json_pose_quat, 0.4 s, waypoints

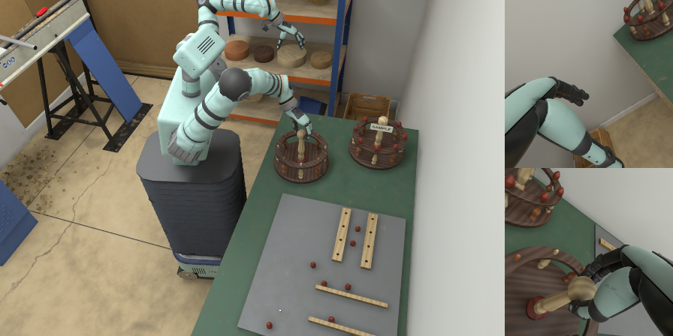R 457 -55 1047, -1 0 -100, 79 -62 -1, 27, tips 13 20 104, 20 60 105, 5 60 105. L 401 371 1147, 0 0 -100, -100 0 0, 81, tips 13 10 103, 18 -89 104, 3 -90 105. Base. Camera 452 -1070 2014, -12 65 -75, 99 10 -8
{"right": {"position": [0.457, -0.055, 1.047], "rotation": [0.004, -0.899, -0.438, 0.004], "gripper": 0.027, "thumb": [0.013, 0.020, 0.104], "index": [0.020, 0.060, 0.105], "middle": [0.005, 0.060, 0.105]}, "left": {"position": [0.401, 0.371, 1.147], "rotation": [0.000, -0.706, 0.708, 0.000], "gripper": 0.081, "thumb": [0.013, 0.010, 0.103], "index": [0.018, -0.089, 0.104], "middle": [0.003, -0.090, 0.105]}, "base": [0.000, 0.000, 0.000]}

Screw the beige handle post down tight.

{"right": {"position": [0.456, -0.054, 1.047], "rotation": [0.001, -0.939, -0.344, 0.003], "gripper": 0.031, "thumb": [0.012, 0.017, 0.104], "index": [0.020, 0.061, 0.105], "middle": [0.004, 0.061, 0.105]}, "left": {"position": [0.401, 0.370, 1.147], "rotation": [0.000, -0.706, 0.708, -0.001]}}
